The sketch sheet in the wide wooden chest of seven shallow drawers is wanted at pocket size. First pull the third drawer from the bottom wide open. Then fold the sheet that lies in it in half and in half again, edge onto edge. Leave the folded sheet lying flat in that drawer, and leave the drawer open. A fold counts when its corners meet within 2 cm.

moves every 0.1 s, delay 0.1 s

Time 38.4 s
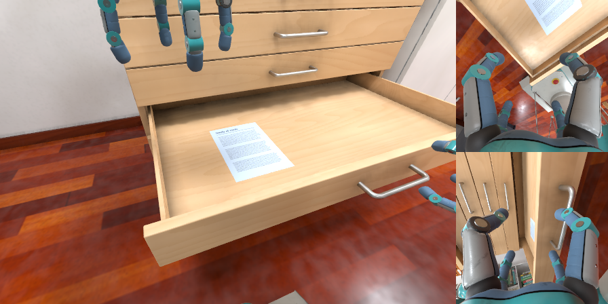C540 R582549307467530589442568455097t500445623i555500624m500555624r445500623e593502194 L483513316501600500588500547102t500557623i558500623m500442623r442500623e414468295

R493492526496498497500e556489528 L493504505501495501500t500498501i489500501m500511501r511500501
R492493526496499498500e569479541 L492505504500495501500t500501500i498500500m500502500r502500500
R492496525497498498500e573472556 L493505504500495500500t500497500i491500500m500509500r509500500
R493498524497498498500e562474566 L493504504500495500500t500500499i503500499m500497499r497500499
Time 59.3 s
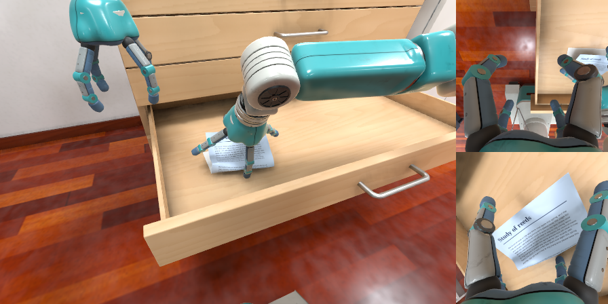C540 R503570340485591539532542415126t500426623i596500608m500576622r404500609e583516322 L455533332500600500542500591099t500556623i555500623m500444623r444500623e398479289

R500499500487500495500t500501500m500498500
R501497498487500495500m500496501
R501493497487501495500
R501485499486501495500
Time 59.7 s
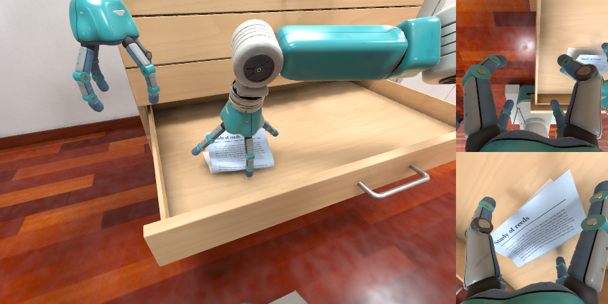C540 R503569339492597523534525409126t500427623i596500608m500574623r404500609e581514325 L455533332500600500542500591099t500556623i555500623m500444623r444500623e398479289

R502479503486500495500
R504478505487502495500
R506481506489505496500
R508486506494510498500
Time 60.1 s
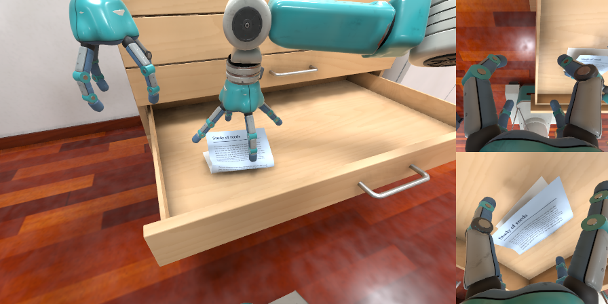C540 R505561340500600501531501405126t500427623i596500608m500573623r404500609e577509330 L455533332500600500542500591099t500556623i555500623m500444623r444500623e398479289

R510491506498514500500
R511493507500516500500
R511494508501516500500
R511494508501516500500
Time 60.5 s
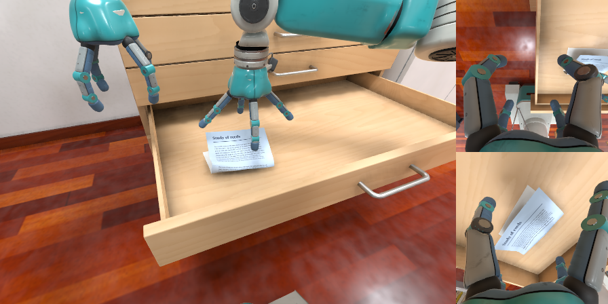C540 R510558344500600500509500400126t500427623i596500608m500573623r404500609e581508329 L455533332500600500542500591099t500556623i555500623m500444623r444500623e398479289

R512494508500516500500
R512494507500516500500
R512494507500516500500
R512494508500516500500
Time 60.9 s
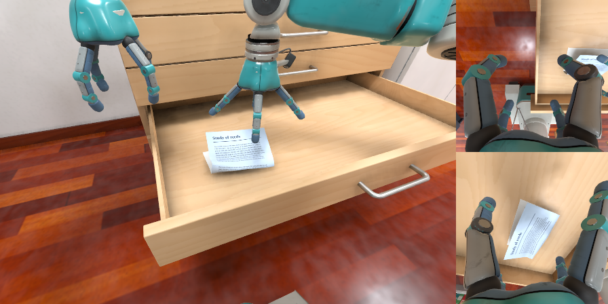C540 R515556347500600500484500401126t500427623i596500608m500573623r404500609e585507328 L455533332500600500542500591099t500556623i555500623m500444623r444500623e398479289

R512494508500516500500
R512494508500517500500
R511494507501515500500
R506496504501509500500
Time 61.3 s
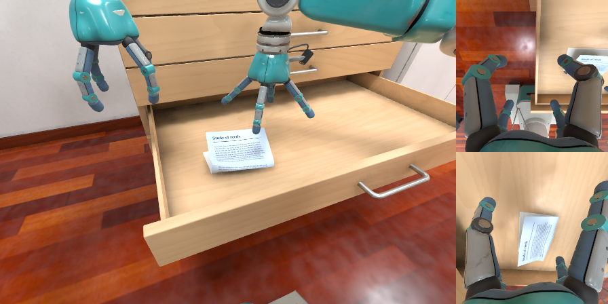C540 R520554351500600500461500408126t500427623i596500608m500573623r404500609e588506327 L455533332500600500542500591099t500556623i555500623m500444623r444500623e398479289

R502498501500503500500
hold
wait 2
Ri497500503r503500502
Ri489500508r510500507
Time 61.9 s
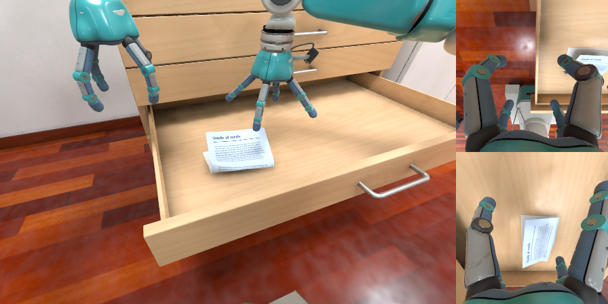C540 R520554351500600500458500409126t500427623i596500608m500573623r404500609e589506327 L455533332500600500542500591099t500556623i555500623m500444623r444500623e398479289

Ri481500512r517500511
Ri480500512r518500510
Ri486500508r512500506
Ri492500504r505500501
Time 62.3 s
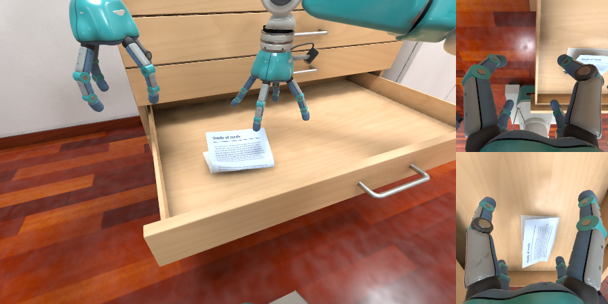C540 R520554351500600500458500409126t500427623i578500620m500573623r425500623e589506327 L455533332500600500542500591099t500556623i555500623m500444623r444500623e398479289

Rr500500499
Rr497500497
Rt500504500i495500500m500495500r501500497 L501499500t500496500i497500500m500503500r503500500
R504502498500501499500t500512500i488500500m500487500r509500497 L505503500t500494500i492500501m500508501r508500501
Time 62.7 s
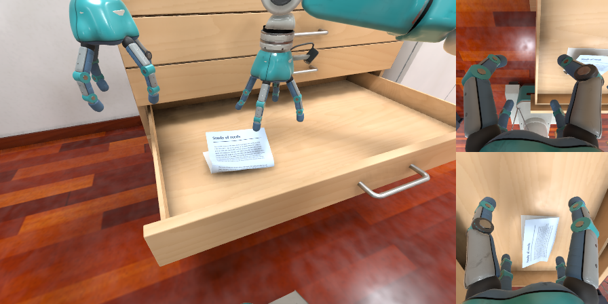C540 R520554351500600500458500409126t500428623i573500623m500573623r430500625e589506327 L455533332500600500542500591099t500556623i555500623m500444623r444500623e398479289

R508506496t500512500i488500500m500488500 L511507499500501501500t500497500i498500500m500503500r503500500
R511509494501501498500t500510500i489500500m500488500r509500499 L516511499t500495500i491500500m500509500r509500500
R513511493501502498500t500507500i490500500m500495500r509500500 L519513500500501502500t500501500i502500500m500498500r498500500
R514512492501502498500t500505500i496500500m500495500r505500500 L520514500499502502500
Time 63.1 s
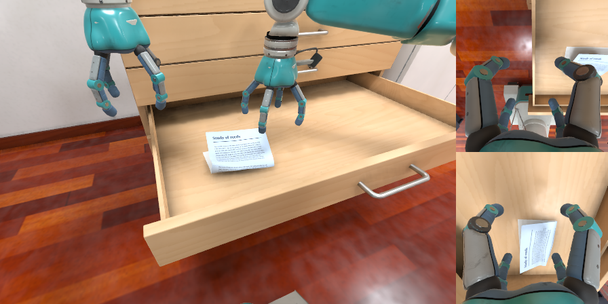C540 R524557349502600500457501410104t500441624i559500623m500558623r441500623e592507325 L461537332499600500543501590086t500551623i549500623m500451623r451500623e404481291

R513512493501502498500t500505500i496500500m500495500r505500500 L521514500
R511510494t500497500i495500500m500493500r506500500 L520514500500502501500
R509507495500501499500t500507501i480500499m500480499r520500499 L520515500500502502500
R505503497t500502500i499500500m500499500r501500500 L519516501
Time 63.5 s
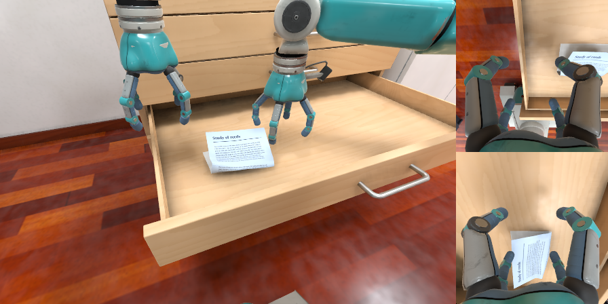C540 R529563346505600501455503411094t500444624i552500623m500552623r448500623e596508322 L470544332496600499545503589092t500553623i553500623m500447623r447500623e413485293

Rt500510500i489500500m500490500r510500500 L517517502
Rt500499499i509500500m500509500r491500500 L515519503
L513520503
L510517502
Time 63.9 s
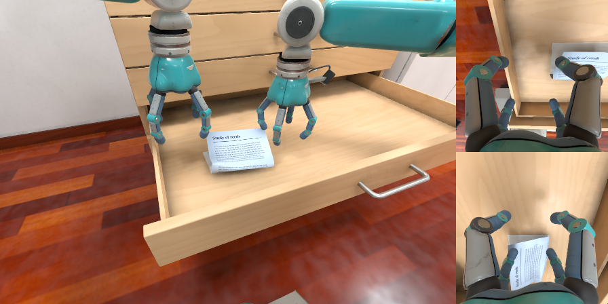C540 R530563346505600501454503411083t500450624i547500624m500547623r453500624e596508322 L477553334495600498546504589092t500553623i553500623m500447623r447500623e422489293

L508512502
L505506501
hold
hold
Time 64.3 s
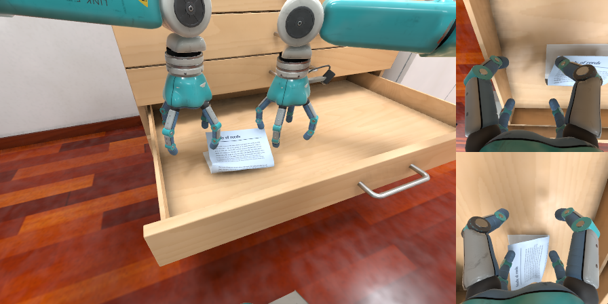C540 R530563346505600501454503411091t500448623i553500623m500553623r448500623e596508322 L480558334495600499546503589092t500553623i553500623m500447623r447500623e425491292

hold
R499505501
R498511502
R497513502
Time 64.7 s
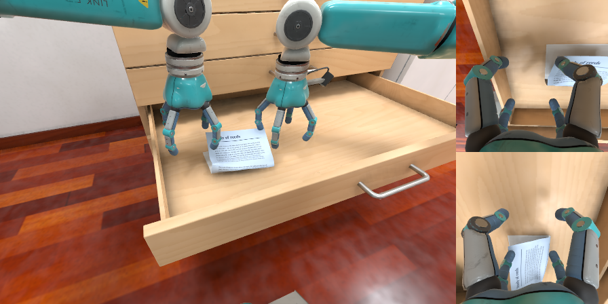C540 R529566347505600501454503411092t500448623i553500623m500553623r448500623e595509322 L480558334495600499546503589092t500553623i553500623m500447623r447500623e425491292

R497512502
R498511501 L500501499
R498510501 L499504499
R498509501 L499506500
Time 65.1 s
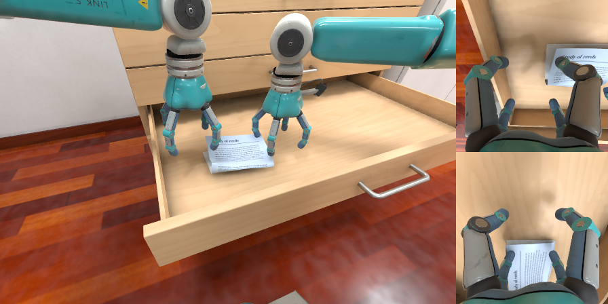C540 R528571347505600501454503411092t500448623i553500623m500553623r448500623e594511321 L479559334495600499546503589092t500553623i553500623m500447623r447500623e425491292

R499508501 L500508500
R499507501 L500508499
R499506501 L500508499500501500500
R500506500 L499508500
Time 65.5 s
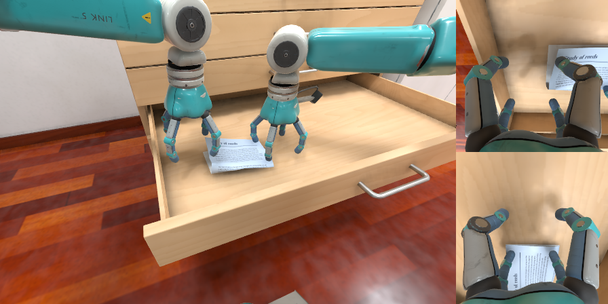C540 R528575348505600501454503411092t500448623i553500623m500553623r448500623e592513321 L479563334495600499546503589092t500553623i553500623m500447623r447500623e426493292

R500505500 L499508500
R500502500 L500507500
L500505500
L500502500
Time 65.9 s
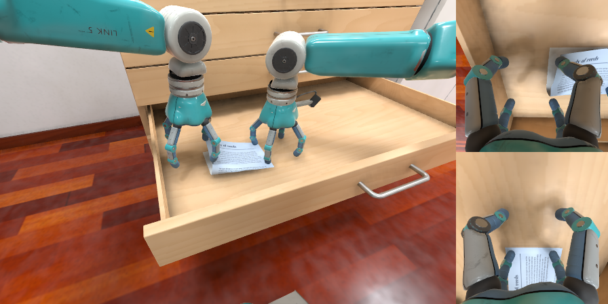C540 R528577348505600501454503411092t500448623i553500623m500553623r448500623e592514320 L479567334495600498546504589092t500553623i553500623m500447623r447500623e427495291

Rr499500500
hold
hold
hold
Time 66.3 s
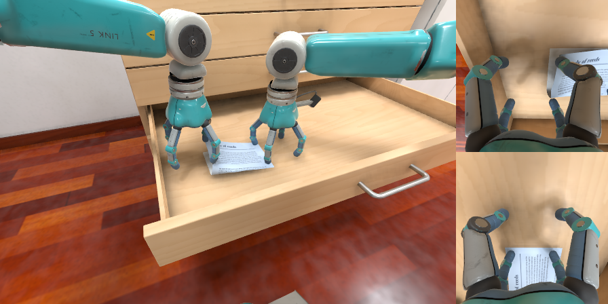C540 R528577348505600501454503411092t500448623i553500623m500553623r448500623e592514320 L479567334495600499546504589092t500553623i553500623m500447623r447500623e427495291

R500499500
R500500500
Rr499500500
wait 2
Rr498500500 L502502499
L503506498
L502508499
L500509500
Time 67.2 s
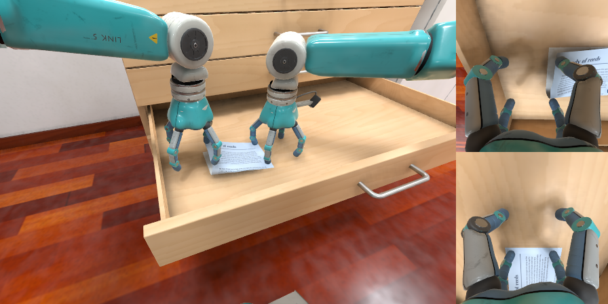C540 R528577348505600501454503411092t500448623i553500623m500553623r447500623e592514320 L480569334495600499546504589092t500553623i553500623m500447623r447500623e428496290

L500509499
R500500499 L500508499
L499507500
L499505500
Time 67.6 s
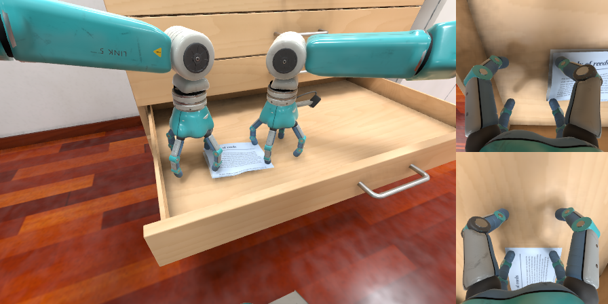C540 R528577348505600501454503411092t500448623i553500623m500553623r447500623e592514320 L480574334495600498546504589092t500553623i553500623m500447623r447500623e430499289

L499504500
L500504500
L500502500
hold
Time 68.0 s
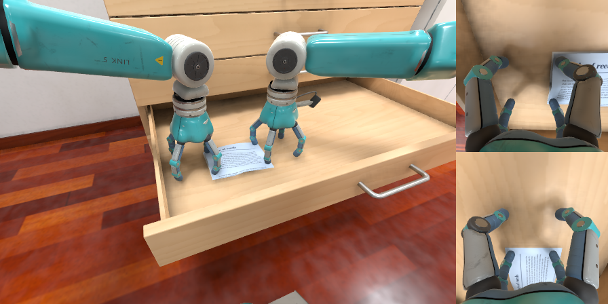C540 R528577348505600501454503411092t500448623i553500623m500553623r447500623e592514320 L479576334495600499546504589092t500553623i553500623m500447623r447500623e431500289

Rr498500501
hold
hold
R500501500500500499500 L500500499
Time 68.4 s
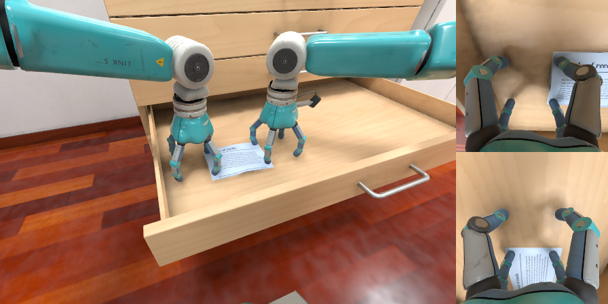C540 R528577348505600501454503411092t500448623i553500623m500553623r448500624e592514320 L479576334495600499546504589092t500553623i553500623m500447623r447500623e431500289

Rr497500500
L500501500
L500501500
L500501500
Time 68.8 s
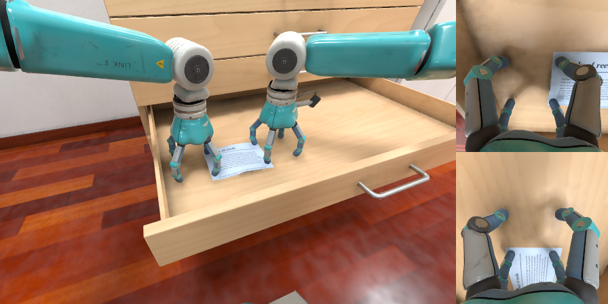C540 R528577348505600502454504411092t500448623i553500623m500553623r447500624e592514320 L479577334495600499546504589092t500553623i553500623m500447623r447500623e431500289

L500501500
hold
hold
R500501499r497500499
R499500498
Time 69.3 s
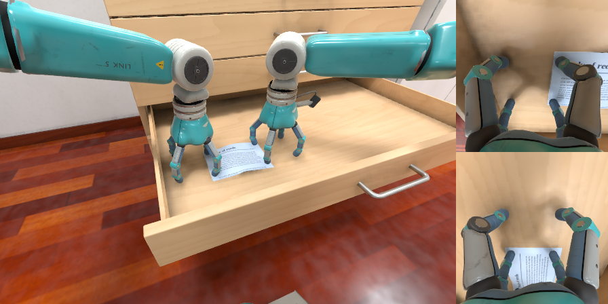C540 R528577348505600502454504411092t500448623i553500623m500553623r447500623e592514320 L479577334496600498546503588092t500553623i553500623m500447623r447500623e431500289

R497500498 L501500500
R495501498 L502500500
R493501497 L503500500
R491500496m500503501 L503501500
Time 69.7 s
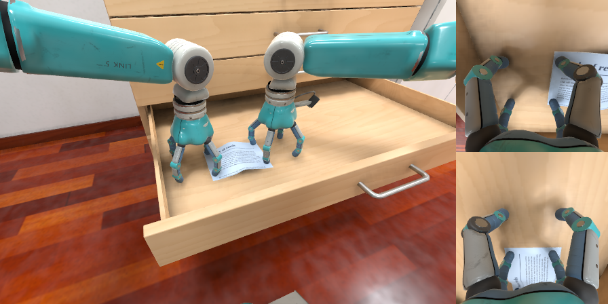C540 R526577348505600501454504411090t500448623i553500623m500551623r445500623e590514321 L480577334496600498546503589092t500553623i553500623m500447623r447500623e432500289

R491501496 L503501501
R491501496r500500501 L504500501r499500500
R490501496m500505500 Lr498500500
R489501496m500506500r501500501 L503501500
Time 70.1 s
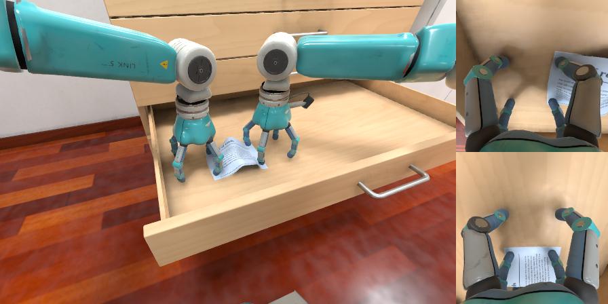C540 R523577347505600501454503411088t500448623i553500623m500550623r445500623e588515321 L481577335496600499546503589092t500552623i553500623m500447623r449500623e433500289

R489501496m500507500 L504501500r497500500
R490501495 L504500501r496500500
R489501495m500506500 L505501500t500503500
R489502496 L505501500r495500500
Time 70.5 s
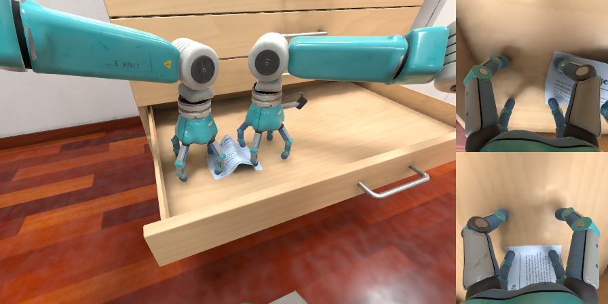C540 R519577345505600501454503411091t500448623i553500623m500552624r447500623e584517322 L482577335496600499546503589091t500551623i553500623m500447623r450500623e435500289

R491501496m500506499r499500500 L504500500r494500500
R492501496 L503500500500500501500
R494501497r498500500 L502501499t500502499r493500500
hold
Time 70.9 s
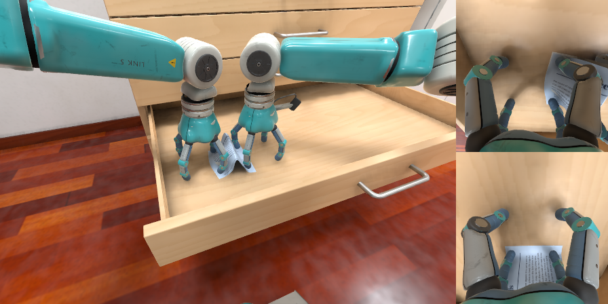C540 R515577344505600501454503411092t500448623i553500623m500554623r449500623e582517322 L483577336496600499546503589093t500553623i553500623m500447623r449500623e436500289

Lr493500500
Rr496500500 Lt500500501
Lt500499501
R499500499m500503500 L502500499t500498501r494500500
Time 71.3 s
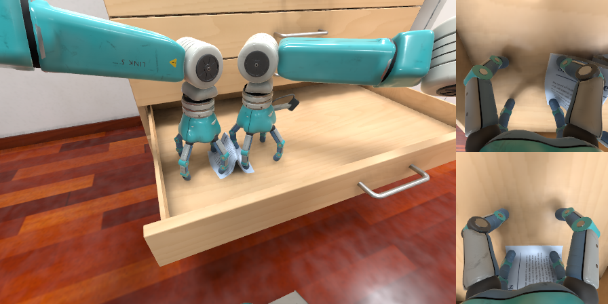C540 R515577344505600502454504411093t500448623i553500623m500554623r449500623e581518322 L483577336496600499546503589094t500554623i553500623m500447623r447500623e436500289

R497499499r495500500 L504499499
R496497499500501500500 L505498499t500499500
R496496498500501501500 L504497499500500500500
R496496499499500502500m500501500r499500500 L504496500501500499500
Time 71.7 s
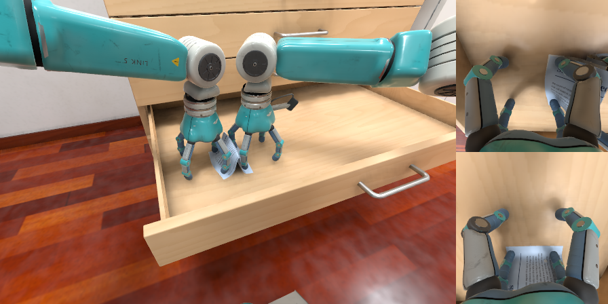C540 R514577344505600501454504411094t500448623i553500623m500555623r446500623e581518322 L484576336495600499546503589092t500552623i553500623m500447623r445500623e437500289

R497496499499500503500m500500499r502500500 L504496501501500498500r497500500
R497496499m500499499 L504496501501500498500r499500500
R497496498500500502500m500498499 L504497501501500498500r501500500
R496497498499500502500 L503497501501500498500t500497500i496500500m500504500r504500500
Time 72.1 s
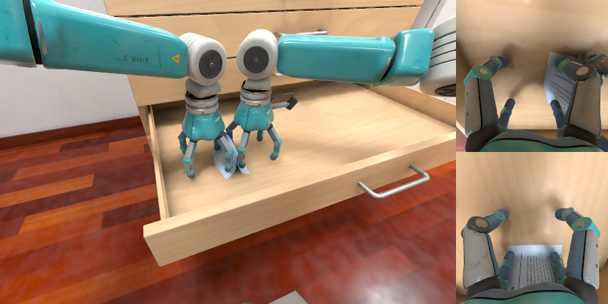C540 R512576343502600500454501411094t500448623i553500623m500555623r446500623e581518322 L486575336498600500546501589092t500552623i553500623m500447623r443500623e437499289

R497498498499500502500m500499500 L503497500501500498500t500493500i490500500m500510500r510500501
R497498499499500502500 L503498500500500498500t500491500i487500500m500513500r513500501
R498498499499500502500m500500501 L502498500500500498500t500494500i491500500m500509500r509500500
R499498499500500502500 L501499500501500498500i496500500m500504500
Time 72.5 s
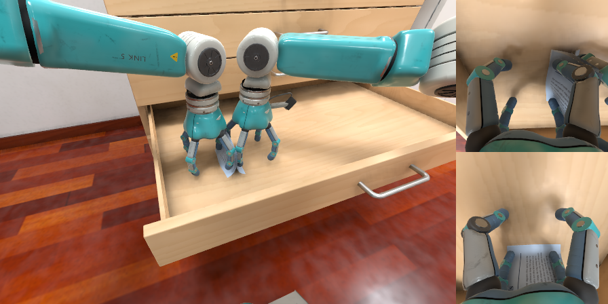C540 R511575343498600499454498411092t500447623i553500623m500553623r447500623e581518322 L487575336501600501546499589075t500545623i543500623m500457623r453500624e436499289

Lt500498499
Rr501500500 L500499500t500496499i497500499m500503499r502500499
Lt500496500
Li498500500m500502500
Lt500497500i497500500m500503500r503500500
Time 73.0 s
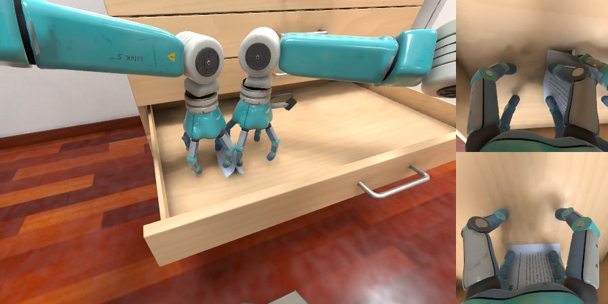C540 R511575343497600499454498411092t500447623i553500623m500553623r447500623e582518322 L487575336503600501546497589066t500540623i539500623m500461623r457500623e435500289

R496499498 L496498498t500489498i486500497m500514497r514500498
R491498497 L491498497t500480495i473500492m500527492r527500493
R494495498500500499500 L488498496t500473490i465500484m500535484r536500485
R503492500501500497500 L488496495499500501500t500480493i475500489m500525489r526500489
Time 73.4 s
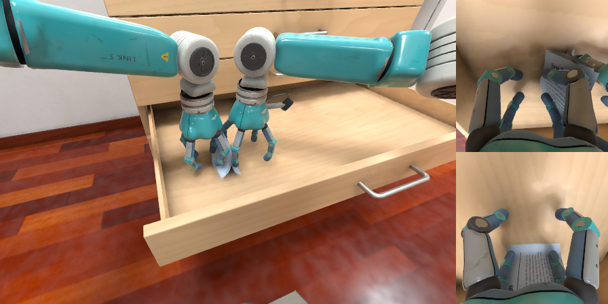C540 R508574342498600499454498411092t500447623i553500623m500553623r447500623e579518322 L484574336503600502546497589024t500521618i516500616m500484616r481500617e430500289

R508490502501500497500 L489494495499500502500t500492499i492500499m500508499r508500499
R509490503501500498500 L489493496499500502500t500502505i505500507m500495507r494500507
R509489503501500498500 L491490497500500502500t500506506i508500508m500493507r490500508
R509489502501500498500 L494487498500500502500t500517506i522500508m500479508r481500508
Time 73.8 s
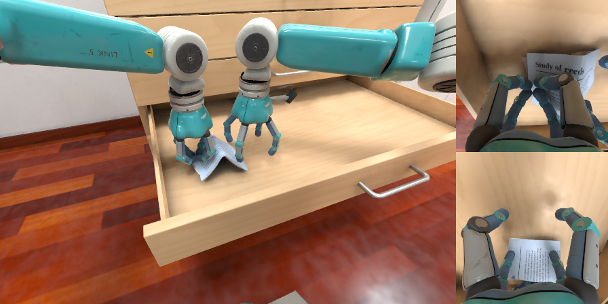C540 R512570343501600500454501411092t500447623i553500623m500553623r447500623e581516323 L480572334500600501546499589013t500515619i511500618m500489618r486500618e425498290

R509489503500500498500 L497484499t500519504i523500506m500477506r480500505
R506492502 L499487500i519500503m500481503
hold
R501499499
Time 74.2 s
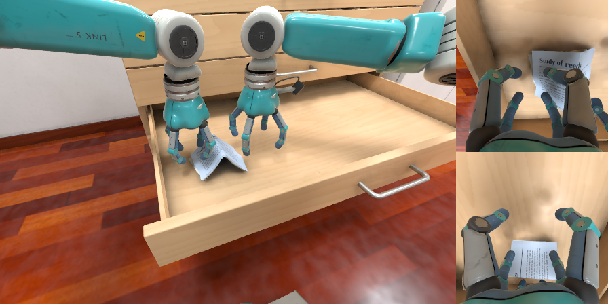C540 R515568344503600500454502411092t500447623i553500623m500553623r447500623e583514324 L479567334499600501546500589051t500533623i532500623m500468623r468500623e424496290

hold
R500498500 L500498500
R502495501 L500494500
R504492501501500500500 L500489500500500499500
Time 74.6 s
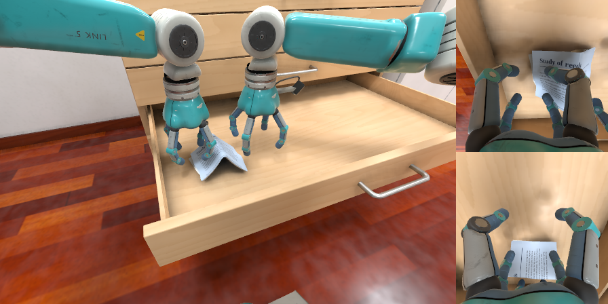C540 R515567344503600500454502411092t500447623i553500623m500553623r447500623e583514324 L479566334499600500546500589055t500534623i534500623m500466623r466500623e423495291

R507491502501500499500 L500485500
R509491502501500498500 L501483501
R510490503 L507485502500500499500
R510491503 L512490502
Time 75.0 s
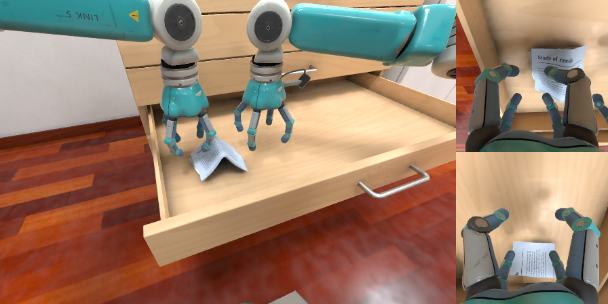C540 R519564345505600502454504411092t500447623i553500623m500553623r447500623e586512325 L480560334501600500546499589055t500534623i534500623m500466623r466500623e423493292

R511493503 L515493503501500498500
R511493503 L516495504501500498500
R511492503 L516496504501500498500
R511493503 L517496504501500497500
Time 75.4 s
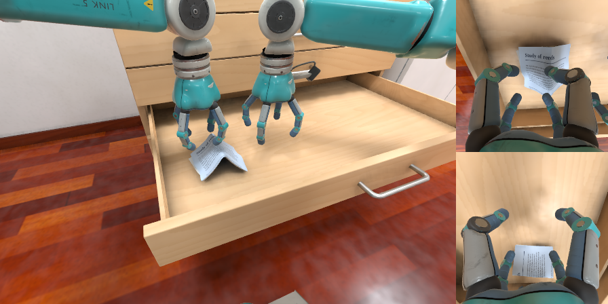C540 R523561347505600502454504411092t500447623i553500623m500553623r447500623e589510324 L486559336503600501546498589055t500534623i534500623m500466623r466500623e427492292

L516496504
R502498500 L515496504501500498500
L510497502
hold
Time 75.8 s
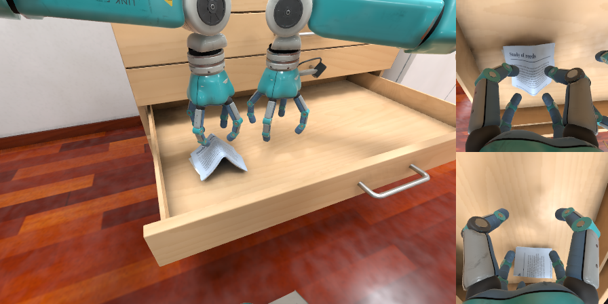C540 R525560347505600502454504411092t500447623i553500623m500553623r447500623e592508324 L493558338507600502546495589055t500534623i534500623m500466623r466500623e433491292

hold
hold
hold
L499504501500499500500t500504500i504500500m500496500r496500500
L499510501t500508500i507500500m500493500r492500500
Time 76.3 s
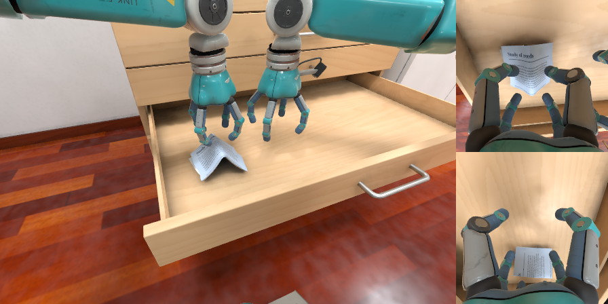C540 R525560347505600502454504411092t500447623i553500623m500553623r447500623e592508324 L493559338507600502546495589056t500535623i535500623m500465623r465500623e434492292

L499513501500499500500t500507500
L498512501
L499510501500499500500
L500509500
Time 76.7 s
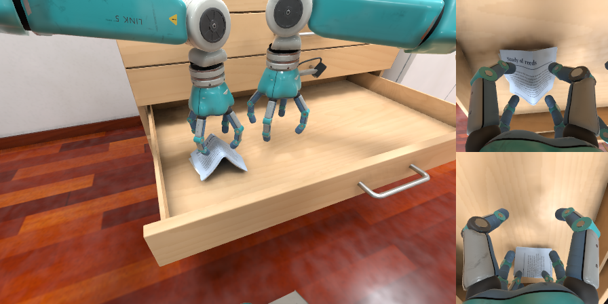C540 R525560347505600502454504411092t500447623i553500623m500553623r447500623e592508324 L492564339506600502544495590069t500541623i541500623m500459623r459500623e435495291

L500508500
L500508500
L500508499
L500507499
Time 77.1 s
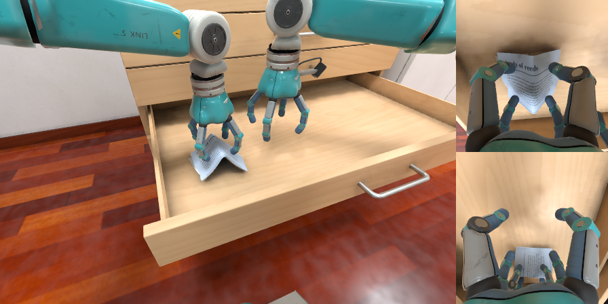C540 R525560347505600502454504411092t500447623i553500623m500553623r447500623e592508324 L492568339506600502544495590069t500542623i541500623m500459623r458500623e437496290

L500503500
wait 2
Lt500495500i495500500m500505500r505500500
hold
Lt500495500i495500500r505500500
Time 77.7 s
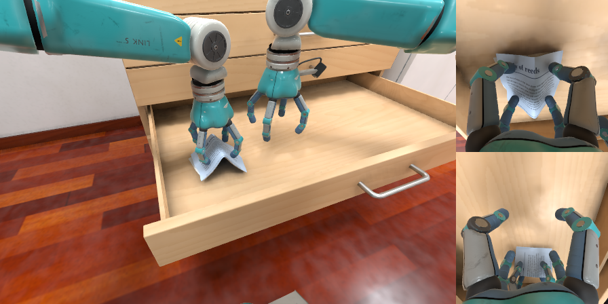C540 R525560347505600502454504411092t500447623i553500623m500553623r447500623e592508324 L492570339506600502544495590066t500539623i539500623m500461623r460500623e437497290

Lt500495500i495500500m500505500r505500500
Lt500494500i495500500m500505500r505500500
Lt500494500i495500500r505500500
Lt500494500i495500500m500505500r505500500
